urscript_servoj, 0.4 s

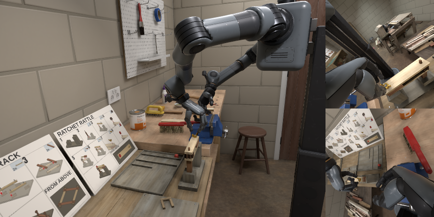R joints 36 54 -71 99 -73 39 -131, 365 31 210, -60 74 -29, 64 23 -73, 23, tips 17 27 123, 25 67 125, 6 67 124, -14 67 121. L joints 60 69 -90 115 107 -75 -117, 352 232 159, 1 2 -100, 97 22 1, 19, tips 17 -29 123, 25 -64 124, 6 -65 125, -13 -40 67. Torso joints 917. Base. Camera -35 1103 538, 52 -81 -28, -85 -53 -5
servoj([0.6232, 0.9442, -1.2354, 1.7331, -1.2743, 0.6788, -2.2913]) # right
rq_move(193) # right
set_thumb([0.017, 0.027, 0.123]) # right
set_index([0.025, 0.067, 0.125]) # right
set_middle([0.006, 0.067, 0.124]) # right
set_ring([-0.014, 0.067, 0.121]) # right
servoj([1.0538, 1.2059, -1.5709, 2.0131, 1.8673, -1.3175, -2.0349]) # left
rq_move(204) # left
set_thumb([0.017, -0.029, 0.123]) # left
set_index([0.025, -0.064, 0.124]) # left
set_middle([0.006, -0.065, 0.125]) # left
set_ring([-0.013, -0.040, 0.067]) # left
set_torso([0.917])
set_base([0.000, 0.000, 0.0000])

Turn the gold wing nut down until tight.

servoj([0.6219, 0.9439, -1.2355, 1.7324, -1.2740, 0.6784, -2.2933]) # right
rq_move(192) # right
set_thumb([0.017, 0.028, 0.123]) # right
set_ring([-0.015, 0.068, 0.121]) # right
servoj([0.9292, 1.4755, -1.5294, 2.1230, 2.0119, -0.7764, -1.4943]) # left
set_index([0.025, -0.065, 0.125]) # left
set_base([0.000, 0.000, -0.0002])
